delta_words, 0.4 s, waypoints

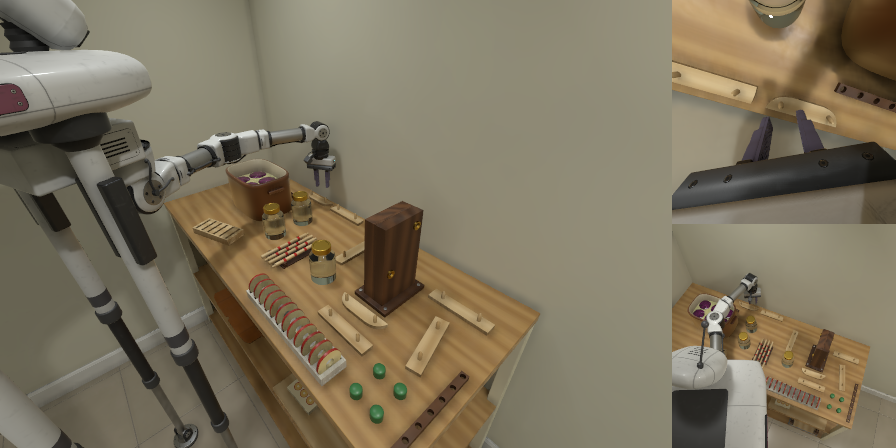R -80 553 1220, -1 100 0, -94 -1 34, 34. Base. Camera 1456, -2 53 85, 100 4 0

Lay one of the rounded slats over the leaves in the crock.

R right 10 down 73 away 7 tipright 1 B500500500
